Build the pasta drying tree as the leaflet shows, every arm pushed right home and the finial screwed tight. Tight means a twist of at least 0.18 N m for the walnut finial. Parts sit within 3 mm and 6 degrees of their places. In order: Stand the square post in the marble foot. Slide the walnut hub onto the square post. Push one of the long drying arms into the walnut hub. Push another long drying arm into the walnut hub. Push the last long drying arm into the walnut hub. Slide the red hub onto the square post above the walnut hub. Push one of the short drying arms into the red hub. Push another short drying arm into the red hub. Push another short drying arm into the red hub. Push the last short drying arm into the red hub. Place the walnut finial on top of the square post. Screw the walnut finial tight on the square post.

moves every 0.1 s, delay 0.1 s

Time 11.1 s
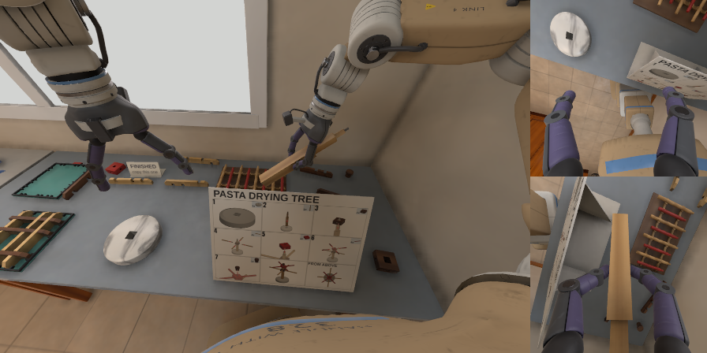C546 R520580340475597500475494597021t500482645i500519646e583505308 L443563306500600500596500529126t500575646i500426647e416492258

R494451495500488483500e428462471
R494465496500492488500e442477473
R496479498500495493500e461489482
R499490499
hold
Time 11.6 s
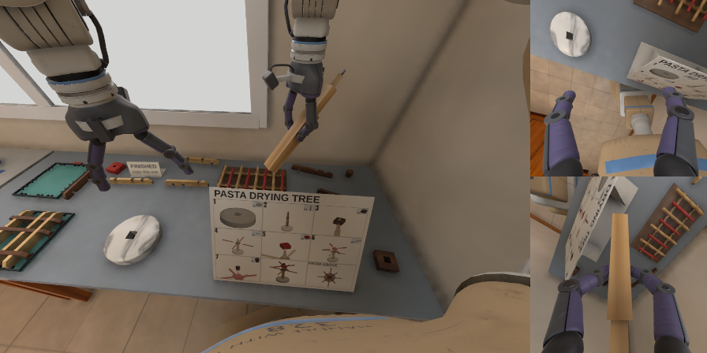C546 R518559339500600497457503590021t500482645i500519646e554488296 L443563306500600500596500529126t500575646i500426647e416492259

hold
R501499498501500499500
hold
hold
R500499498 B502502504
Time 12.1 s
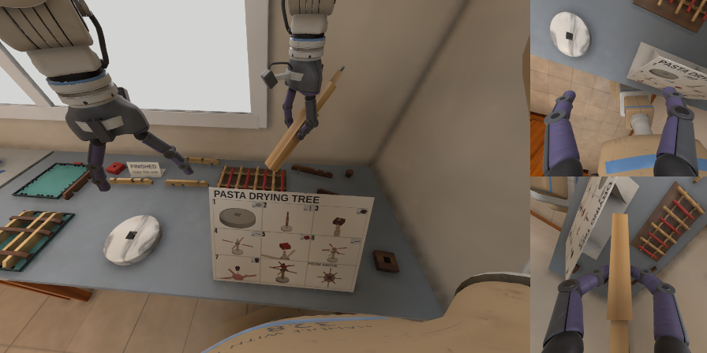C546 R518558339502600498456503590021t500482645i500519646e553488295 L443563306500600500596500529126t500575646i500426647e416493259

B507510515
B513522531
B519533546
B523541557
B526547566
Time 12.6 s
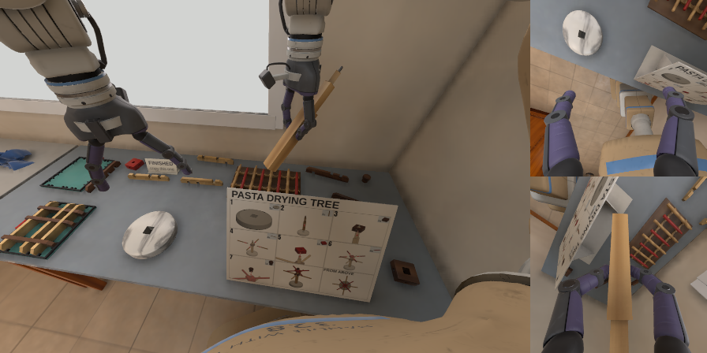C546 R517559339501600498456503590021t500482645i500519646e550488295 L441563306500600500596500529126t500575646i500426647e413493259

R501498497500500500500 B527549569
B527549569
B525545564
B520537552
B516528539
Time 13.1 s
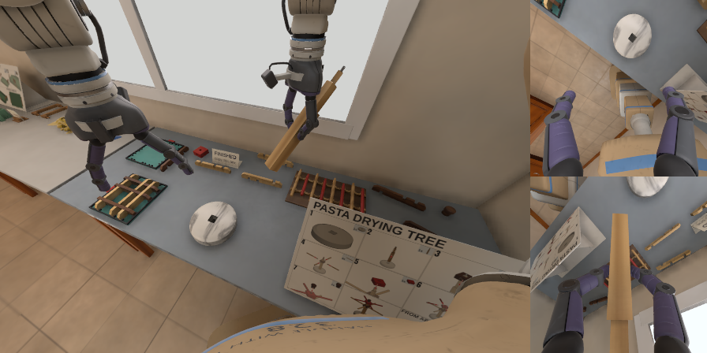C546 R519558339502600498456503590021t500482645i500519646e554488294 L443563306500600500596500529126t500575646i500426647e417492258

B509516523
hold
hold
hold
hold
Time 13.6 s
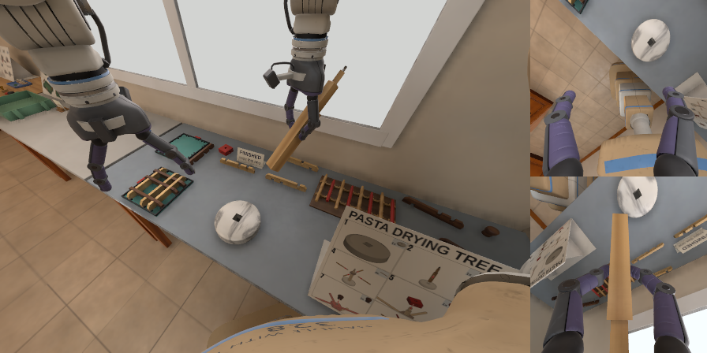C546 R519558339501600498456503590021t500482645i500519646e554488295 L444563306500600500596500529126t500575646i500426647e417492259

hold
R498499499
hold
hold
hold
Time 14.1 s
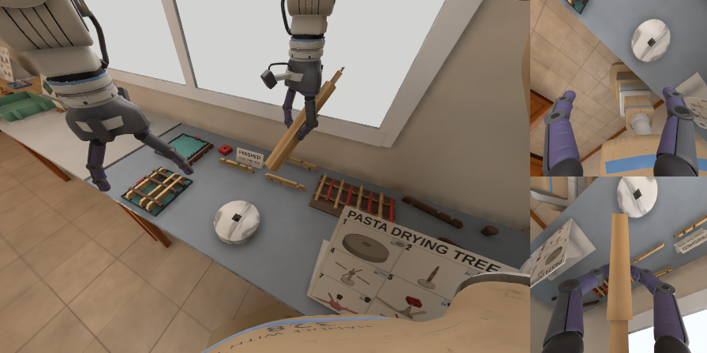C546 R518559339502600498456503590021t500482645i500519646e553488295 L443563306500600500596500529126t500575646i500426647e416493259

hold
R496504498501494502500
R492511497502487504500
R485520496504477506500
R479527495507468508500
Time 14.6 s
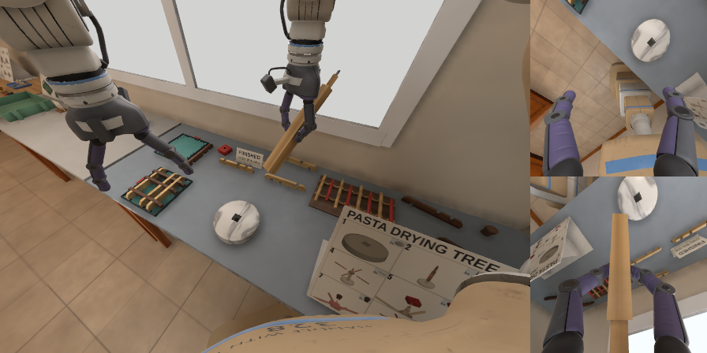C546 R517561339499600499449501586021t500482645i500519646e556489297 L443563306500600500596500529126t500575646i500426647e416493259

R475532494509463510500
R474534494510461510500t500530483i500453468e517514514
R474533494512461509500e510514512
R473534494514461509500e506516513
R472535494515461508500e501518514
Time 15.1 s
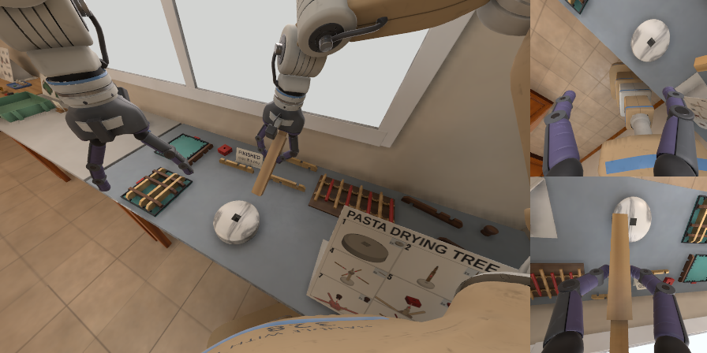C546 R504578337482598509409480536021t500482645i500519646e564495303 L443563306500600500596500529126t500575646i500426647e416493259

R473535495517461507500e497521515
R473535494519462506500e497527518
R474535494521464505500
R474535495522464504500e493534517
R474535494523465503500e494542518
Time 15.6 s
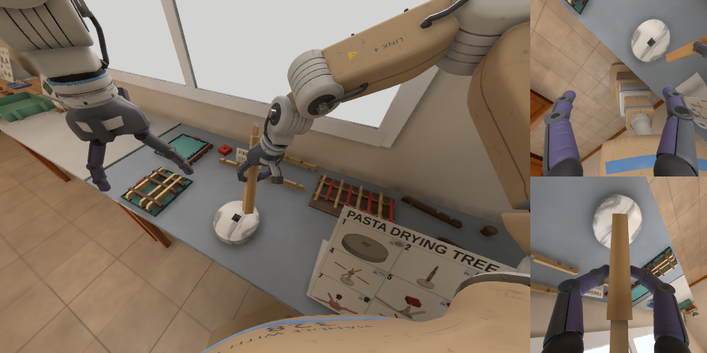C546 R488597336461590519412470462021t500482645i500519646e563506311 L443563306500600500596500529126t500575646i500426647e416493259

R475533495524468503500e494542516
R477532495524470502500e492538512
R482524496519477501500e493532508
R488515497513485501500e497524505
R495507498507493501500e501515503
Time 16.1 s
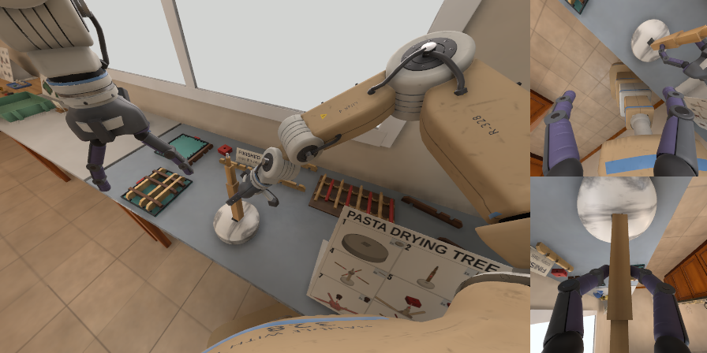C546 R476614334445579527448493415021t500482645i500519646e559525318 L443563306500600500596500529126t500575646i500426647e416493259

hold
hold
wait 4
R500499499
hold
hold
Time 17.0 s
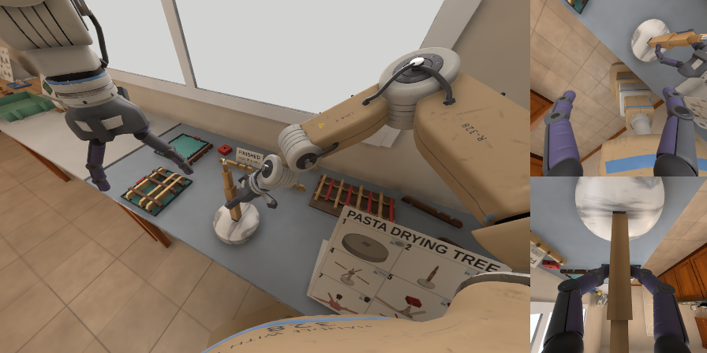C546 R474616334443577528454498411021t500482645i500519646e559529319 L443563306500600500596500529126t500575646i500426647e416492259

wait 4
R500499498500499500500
R499501499
R499503499
R499503499
R500503499
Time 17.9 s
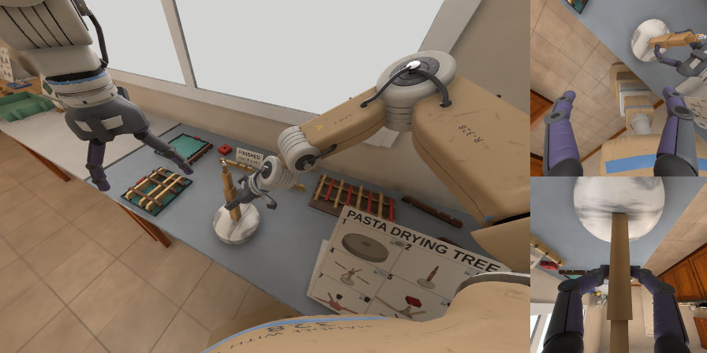C546 R474618334443577527455498411021t500482645i500519646e559530319 L443563306500600500596500529126t500575646i500426647e416492259

R500504499
R500504499
R500504499
R500503499
R500503499
